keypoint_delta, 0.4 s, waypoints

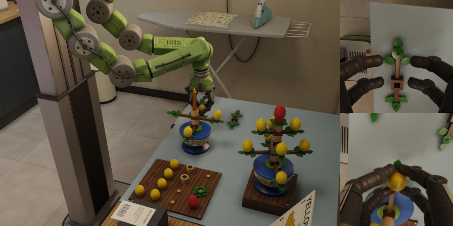R 89 780 1303, 1 100 0, 99 -1 -12, 2, tips 19 -9 146, 18 9 146, -18 11 145, -18 -10 145. L 100 863 1545, 0 100 0, 94 0 -34, 36, tips 19 26 131, 18 -26 131, -18 -26 130, -18 25 131. Base. Camera 899, -3 52 85, 100 5 0

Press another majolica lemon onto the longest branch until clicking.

R500493498503500500494501501t500505498i500493497m500493498r500509498 L501501500500499499500499499t500500500i500500500m500500500r500500500 B500500500
